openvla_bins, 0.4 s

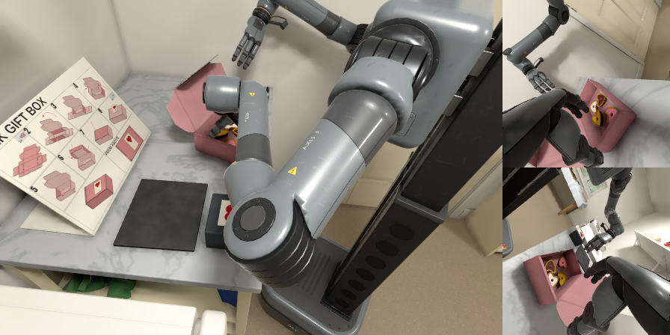R -25 -383 982, -52 67 53, -5 60 -80, 83, tips 16 -3 124, 28 97 125, 6 97 125, -17 97 121. L -82 -120 792, -43 44 79, -49 62 -62, 71, tips 17 -3 124, 28 -91 125, 6 -91 125, -13 -40 66. Base. Camera 646, 6 -70 -71

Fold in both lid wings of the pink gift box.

128 128 128 128 128 128 221 128 128 128 128 128 128 128 128 128 128 128 128 112 124 108 137 140 146 216 128 129 128 128 127 128 128 127 128 128 128 128 128 128 128
